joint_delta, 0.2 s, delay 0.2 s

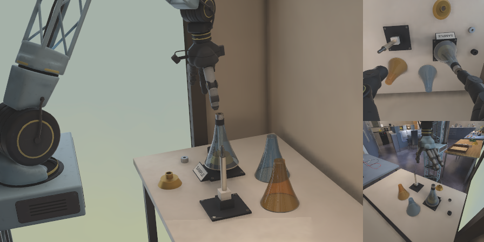R joints -26 25 9 103 -8 49 -46, 620 340 336, 7 -1 -100, 9 100 0, 130, tips 0 -79 176, 30 125 157, 0 75 179, -30 125 157. Torso joints 541. Base. Camera 151 -1280 902, 21 91 -36, 97 -25 -7

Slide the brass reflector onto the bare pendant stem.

R358509423591403369756475t500511500i500500500m500483499r500500500 B500500500
